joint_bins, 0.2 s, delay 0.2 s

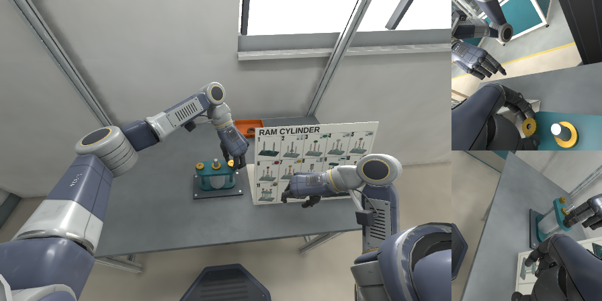R joints 91 28 -67 121 71 -112 -55, 312 -242 132, 0 0 -100, 34 94 0, 27, tips 15 18 124, 15 76 125, 6 44 74, -10 40 66, -22 39 60. L joints 0 79 -79 49 112 -94 -95, 466 -60 152, 0 -1 -100, 80 59 0, 23, tips 16 -28 124, 25 -65 125, 7 -65 125, -10 -42 56, -22 -42 51. Torso joints 592. Base. Head -5 50. Camera 110 -9 649, 64 -5 -77, -9 -100 0

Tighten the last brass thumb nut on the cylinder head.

128 128 128 128 128 128 128 71 128 128 128 128 128 128 128 128 128 128 128 128 128 128 128 128 128 128 128 128 128 128 89 128 129 128 128 126 128 128 126 128 128 129 131 128 129 130 128 128 128 128 128 128
